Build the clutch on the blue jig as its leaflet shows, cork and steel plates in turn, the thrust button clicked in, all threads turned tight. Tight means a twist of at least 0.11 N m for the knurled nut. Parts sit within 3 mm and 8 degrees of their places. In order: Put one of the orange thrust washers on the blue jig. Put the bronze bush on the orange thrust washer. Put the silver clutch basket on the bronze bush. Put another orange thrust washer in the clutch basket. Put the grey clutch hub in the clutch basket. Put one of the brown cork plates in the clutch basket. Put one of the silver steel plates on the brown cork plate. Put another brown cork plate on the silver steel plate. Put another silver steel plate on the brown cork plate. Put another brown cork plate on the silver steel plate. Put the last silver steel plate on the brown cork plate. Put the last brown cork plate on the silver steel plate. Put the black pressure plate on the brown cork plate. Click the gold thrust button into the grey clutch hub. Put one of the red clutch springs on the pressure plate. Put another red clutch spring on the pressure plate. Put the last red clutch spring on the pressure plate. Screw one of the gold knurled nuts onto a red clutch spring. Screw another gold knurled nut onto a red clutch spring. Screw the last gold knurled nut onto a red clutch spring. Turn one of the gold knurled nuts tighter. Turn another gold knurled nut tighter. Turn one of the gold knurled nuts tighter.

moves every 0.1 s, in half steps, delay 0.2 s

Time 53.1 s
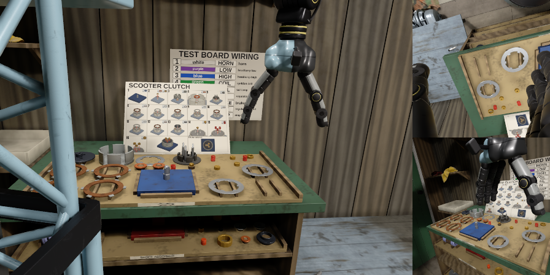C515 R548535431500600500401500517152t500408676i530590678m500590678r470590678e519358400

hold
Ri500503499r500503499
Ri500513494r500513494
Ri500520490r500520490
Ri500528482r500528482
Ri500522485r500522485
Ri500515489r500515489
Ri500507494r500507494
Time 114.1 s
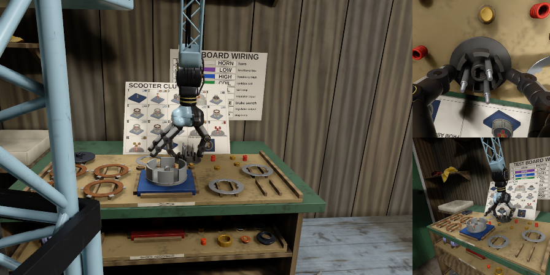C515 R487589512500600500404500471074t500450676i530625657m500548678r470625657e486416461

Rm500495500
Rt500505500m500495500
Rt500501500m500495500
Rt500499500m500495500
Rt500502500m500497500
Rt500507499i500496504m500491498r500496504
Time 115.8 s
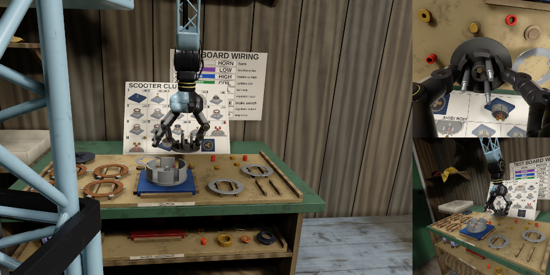C515 R485574504500600501401500488060t500456676i530604672m500539678r470604672e483400458

R475486392498576501500
R476488394498574501500
R476488394498574501500
R480490401498568501500
R482494413498558501500
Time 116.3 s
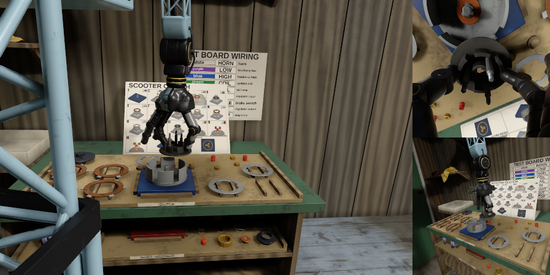C515 R479569478500600501415500553060t500456676i530600675m500539678r470600675e474387456

R487498435498544501500
R490502457498528501500
R494504477498514501500
R496502487498506501500
R498498494500504500500
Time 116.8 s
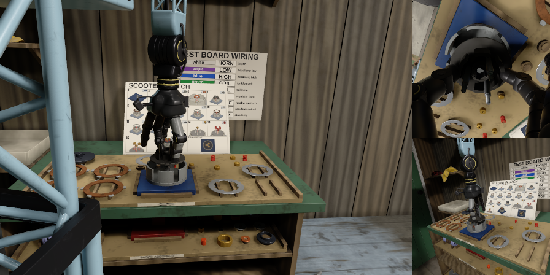C515 R475569461500600500444500583060t500456676i530600675m500539678r470600675e473384454

hold
hold
R500498500
hold
hold
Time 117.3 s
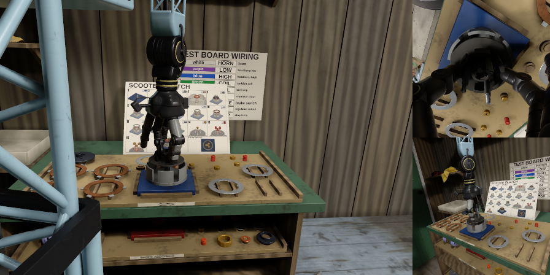C515 R475570460500600500446500584060t500456676i530600675m500539678r470600675e473384455

hold
R500498500
R501502497500498500500
R501506497
R499508498
R500508500
R500510500
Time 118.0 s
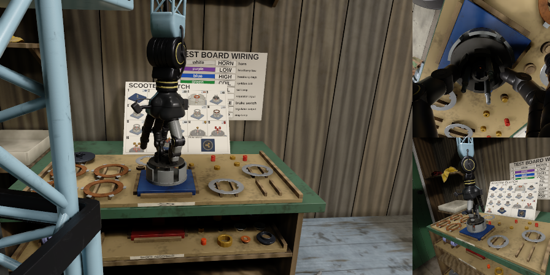C515 R475571459500600500445500584060t500456676i530600675m500539678r470600675e474385455

R500508500
R499508498
R499508498
R499508498
R500508500502500499500
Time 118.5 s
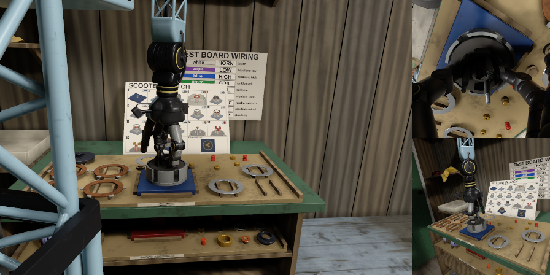C515 R475574459500600500445500584060t500456676i530600675m500539678r470600675e474388456

R500508500
R500508500
R500506500
R500504500
hold
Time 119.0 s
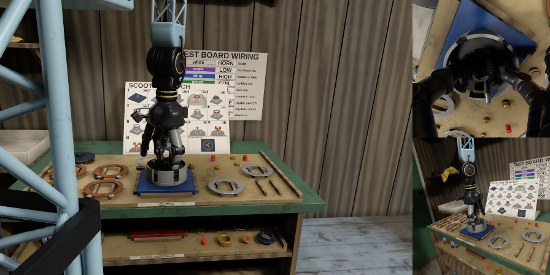C515 R475577459500600501445500584060t500456676i530600675m500539678r470600675e475391457

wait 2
R500498500t500506499m500491498
R500496500t500501500m500499500
R500490500t500499500m500501500
R500484500
R497476499t500499500m500501500
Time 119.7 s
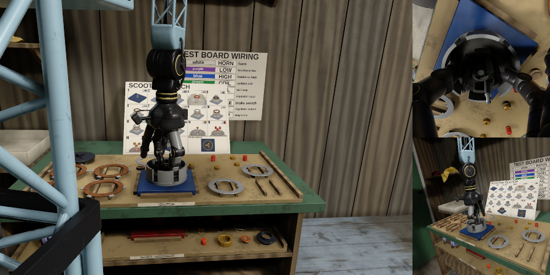C515 R475578459500600501445500584062t500456676i530600675m500541678r470600675e475392458

R492470501500502500500t500496500i500511493m500505500r500511493
R471470507498514501500t500492500i500518488m500508500r500514491
R449474517498528501500t500489500i500519487m500511500r500515490
R424488525500546500500t500488500i500514489m500512500r500514489
R411500529500558500500t500488500i500509493m500512500r500512491
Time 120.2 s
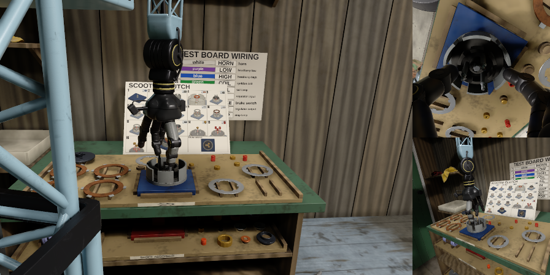C515 R471571460500600500451500587071t500451676i530612667m500546678r470610669e472386456

R403510532500566500500t500488500i500506495m500512500r500509493
R403514532498568501500t500488500m500512500r500505496
R402518530500568500500t500487500m500512500
R407518531500564500500t500487500i500501499m500511500
R418518527501556502500t500492500i500502498m500508500r500501499
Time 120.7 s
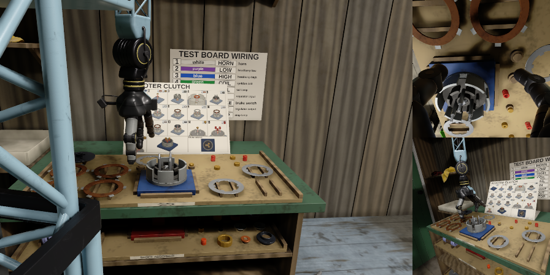C515 R448572468500600500503500600106t500434676i530623658m500564678r470624658e451387461

R432518524501546502500r500502498
R456518512501530502500t500498500
R475516508500516500500i500503497
R490512503502506499500
R495506504502504499500r500503497
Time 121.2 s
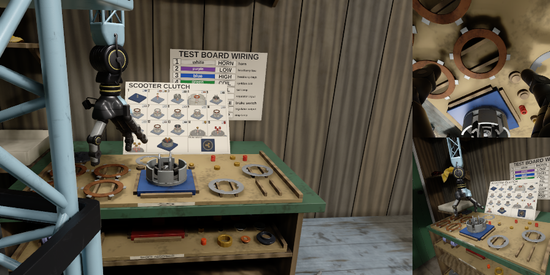C515 R431577474500600499543501590125t500425676i530622659m500573678r470623659e432392463

R498502501
hold
hold
R500500500t500499500m500501500
Rt500495501m500505501
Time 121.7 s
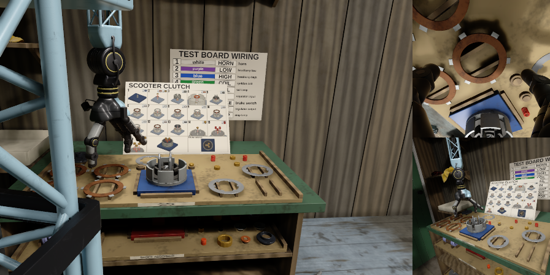C515 R430578475500600500545500589126t500424676i530622659m500573678r470622659e431393464

Rt500490501m500511500
Rt500486500m500514500
Rt500491500m500512499
Rt500495500
Rt500496499m500502500
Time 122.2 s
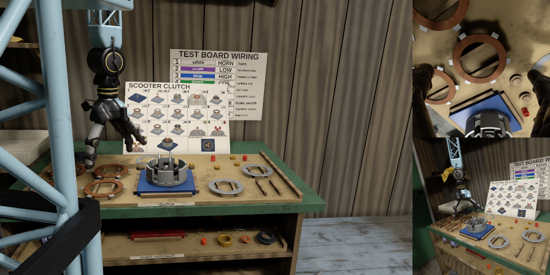C515 R430578475500600500545500589151t500413677i530622659m500587678r470622659e431393464

hold
hold
R500504500t500503500i500502498m500496500r500502498
R500508500t500507500m500493500
R500512500t500510500m500490500
R500514500t500511500m500490500r500503497
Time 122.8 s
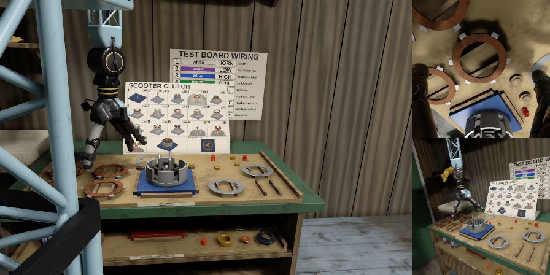C515 R430579475500600500545500589152t500408676i530622659m500590678r470622659e431394464

R499516498t500510500m500490500
R499518498t500499501m500498501r500503497
R500520500t500503501i500500499m500492502r500501499
R500522500t500497499i500503497m500499499r500504496
R500520500502500499500t500503499r500504496
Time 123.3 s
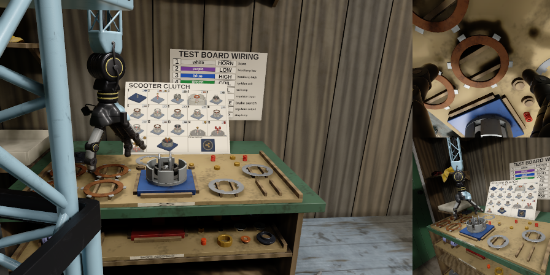C515 R430582475500600500545500589131t500421677i530621660m500575679r470621660e432397465

R500520500t500503499m500501499
R502518499t500502500m500498500
R500516500t500507501i500502498m500489502r500502498
R500514500t500502500i500504496m500500499r500505496
R499512498t500504500i500504497m500496500r500504496
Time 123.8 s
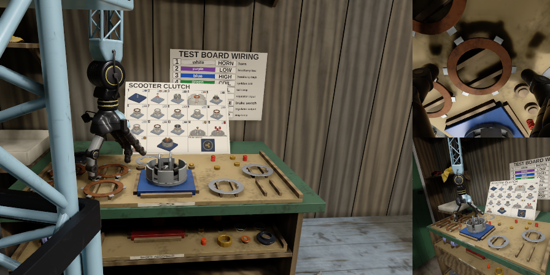C515 R430588474501600501545499589127t500423676i530620661m500573678r470620661e434403467

R500508500t500499499m500506499r500505496e520508504
R500506500i500505496r500505496e516506503
Re509504501
Rr500503497
Ri500501499
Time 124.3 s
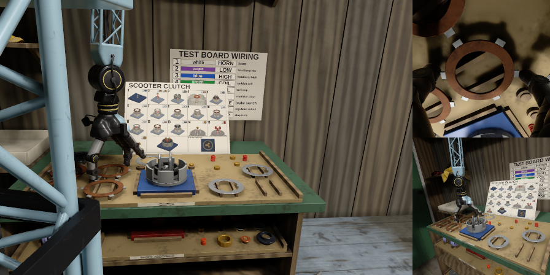C515 R430590475501600501545499589122t500425676i530623659m500570679r470620661e436405468

hold
Rt500503500m500499500
Rt500505500m500496500
hold
Rt500504500m500496500
Rt500503500m500496500
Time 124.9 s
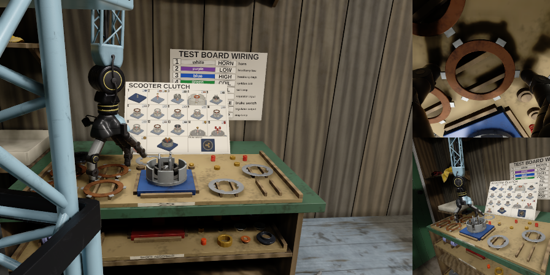C515 R430591474500600501545499589121t500426676i530623659m500571678r470624657e436406468

Rt500499500m500495500
Rt500501501i500501499m500496501r500499501
Rt500503501i500497502m500495501r500493506
Ri500495504
Rt500506500i500495504m500494500r500492506
R500496500i500498502r500492506
R500484500r500492506
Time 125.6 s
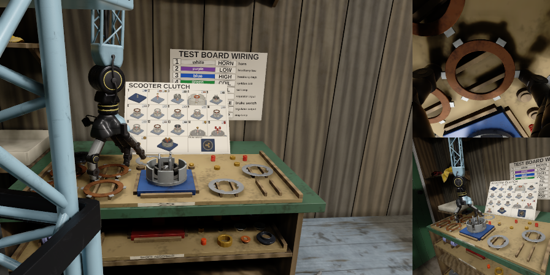C515 R430591474501600501545499589117t500427676i530616664m500568678r470619662e436405468

R504472499t500504501i500500499r500492505
R515456495
R532446489i500498501m500493501r500496503
R555440482500502500500i500493504r500497502
R574440476
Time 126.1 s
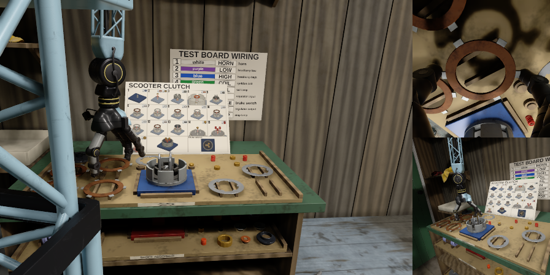C515 R432584474501600501545499589116t500428676i530613666m500568678r470608669e436400467

R587442471500504500500
R593448470
R595452469498504501500
R598456470498504501500
R598468470
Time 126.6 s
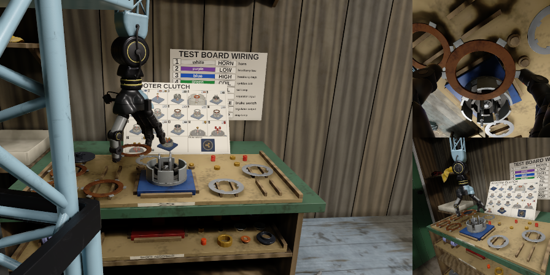C515 R451569467501600502547498588116t500428676i530606670m500568678r470605671e454386460

R595488469500504500500
R572520476
R546544485
R519550494
R504538499
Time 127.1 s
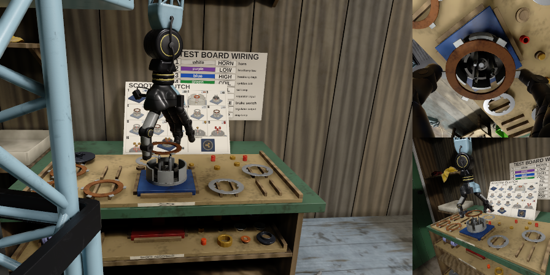C515 R473567460500600501550499587116t500428676i530606670m500568678r470605671e476380452

R500520500
R500508500
R500502500
hold
hold
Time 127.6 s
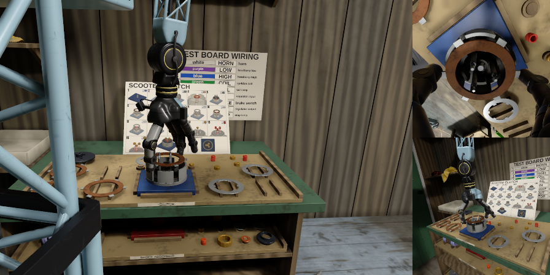C515 R475574459500600501550499587116t500428676i530606670m500568678r470605671e481389454

R500500500
R500504500498500501500
R500508500
R500512500497500499500
R500512500
R500512500
R500510500
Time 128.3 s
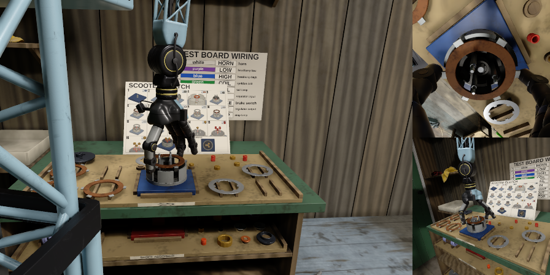C515 R475575459500600500550500587116t500428676i530606670m500568678r470605671e480390455

R500510500
R501510502
R500512500
R500512500
R499512498
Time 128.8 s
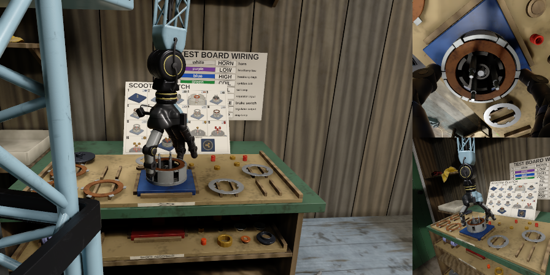C515 R475578459501600500550500587116t500428676i530606670m500568678r470605671e480393456

R500512500
R500512500
R500510500
R500510500
R500510500
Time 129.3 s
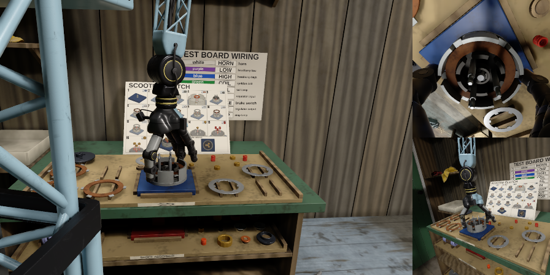C515 R475582459501600500550500587116t500428676i530606670m500568678r470605671e481397457

hold
R500502500
hold
hold
Rt500502500m500497500
R500498500t500501500m500500501
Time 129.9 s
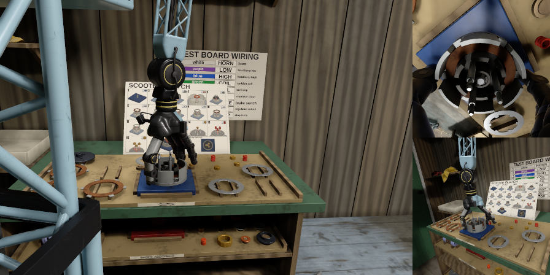C515 R475584459501600500550500587116t500428676i530606670m500568678r470605671e482399458

R500496500t500499500m500501500
R500494500t500499500
R500482500t500498500m500501500
R502466499t500498500
R507444502t500495500i500501499m500505500r500501499
R519432506t500496500i500509494r500510493
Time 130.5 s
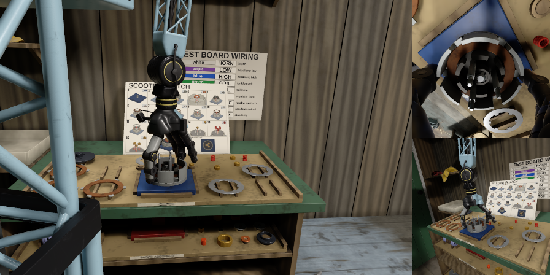C515 R475581460501600500550500587120t500427676i530606670m500570678r470605671e482397457

R546436519t500498500i500514491r500514490
R574450528498502501500i500514490r500515489
R593476535i500509493
R599498539501504502500i500505496r500506495
R602512540i500503497r500504497
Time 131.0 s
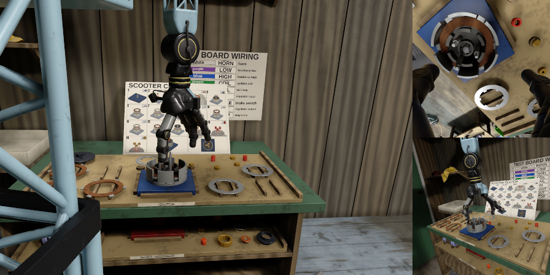C515 R486567464501600500550500586127t500423676i530620661m500574678r470619661e478383452

R604516540
R603516540500502500500r500502499
R602518540i500505496
R604518540501504497500i500505496
R603518538e528546508
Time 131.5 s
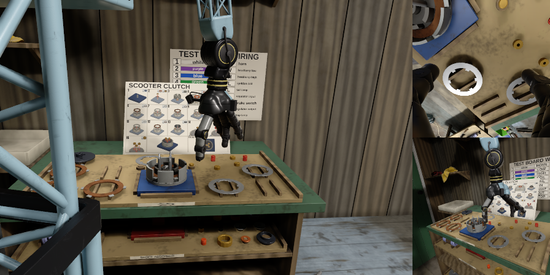C515 R509569472499600500552501585127t500423676i530620661m500574678r470625657e486388452

R601516539502502499500e529546505
R598518537502502499500i500501499e533552504
R588520532e532552502
R571520529502502499500e527544500
R549518520e523536499
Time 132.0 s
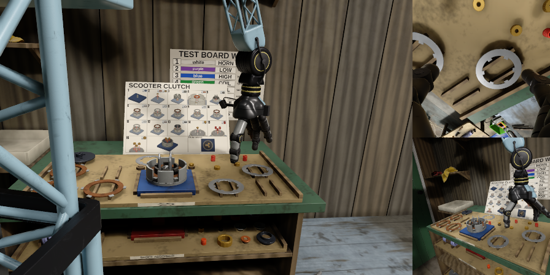C515 R538575483499600500554501584127t500423676i530624657m500574678r470625657e494400453

R527518510e513524500
R513512506e508514499
R505506503e504508501
Re500500500
R500500500
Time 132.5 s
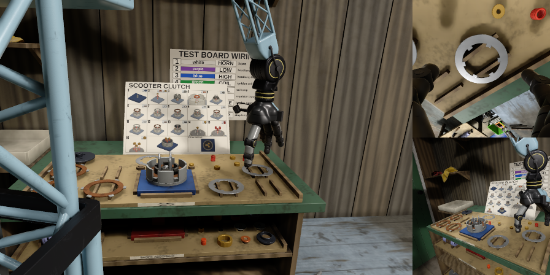C515 R547579486499600500555500584127t500423676i530625657m500574678r470625657e498409453

hold
hold
R500508500t500502500m500499500
R500520500t500505500m500496500
R500532500
R500536500501502497500t500504500m500495500
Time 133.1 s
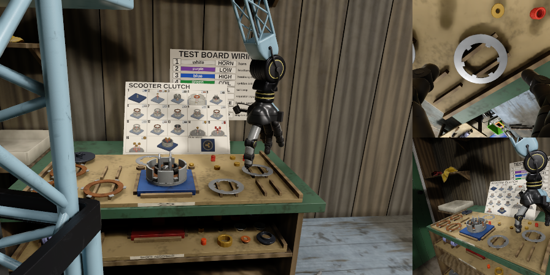C515 R547579486500600500555500584127t500423676i530625657m500574678r470625657e498410454

R500538500m500495500
R498536501t500502500
R500528500t500503500
R500520500t500499500
Rt500503501i500497502m500493501r500498502
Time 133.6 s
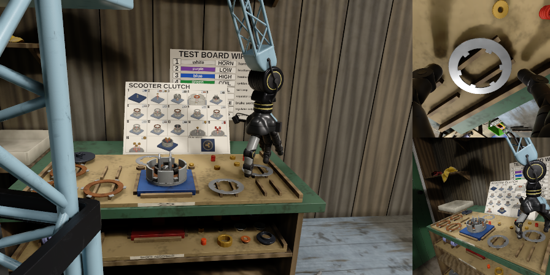C515 R547588486501600501555499583116t500428676i530625657m500567678r470625657e500418455

R499504498t500501500i500500499m500499500r500500499
Ri500501499m500499500
Rt500503500m500502500r500502498
Rm500499500r500503497
Rt500506500m500496500
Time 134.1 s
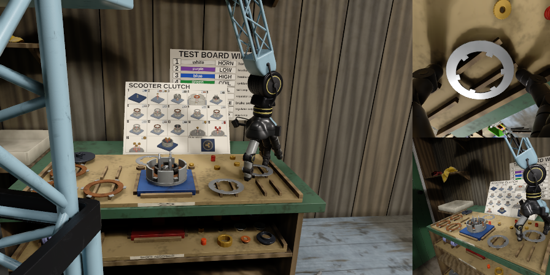C515 R547591487501600501555499583113t500429676i530624657m500565678r470621660e500420455

Rt500506500
Rt500506500
Rt500505500m500495500
Rt500505500m500495500
Rm500495500
Rt500505500m500495500
Rm500495500
Rt500505500m500494500
Rt500505500
Rt500501501m500499501
Rt500504501i500498502m500494501r500503497
Rt500506501i500493506m500491500r500499501
Ri500493506r500496503
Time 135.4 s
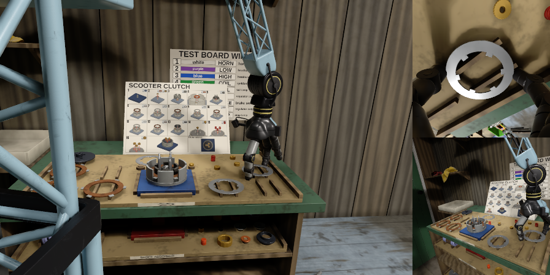C515 R547591487501600501555499583100t500435675i530625657m500559678r470620661e500420455

R499502498i500492506m500491500r500495504
R499498498t500507500i500492506m500491500r500495504
R497488497i500492506r500494504
R492474496i500492505r500496503
R473462490i500492505
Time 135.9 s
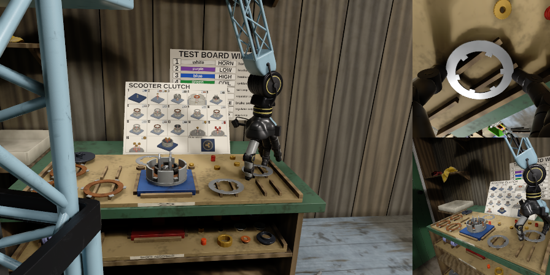C515 R547590486501600501555499583098t500436676i530614665m500557678r470614666e500420455

R454456481i500493504r500497502
R430458472i500492504r500499501
R414460467500502500500
R404464464i500496502r500499500
R401464461498504501500r500500499
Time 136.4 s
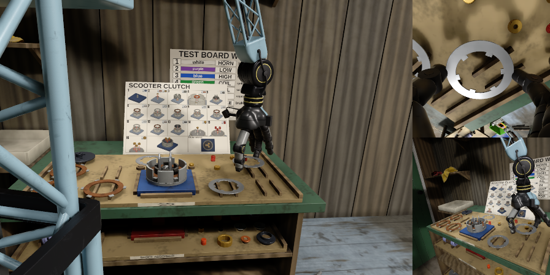C515 R536581482501600502555498583098t500437676i530603672m500558678r470610669e497408454

R401466461r500499500
R399466461r500495503
R401468461499502503500r500493504
R401466461
R401468461498502501500
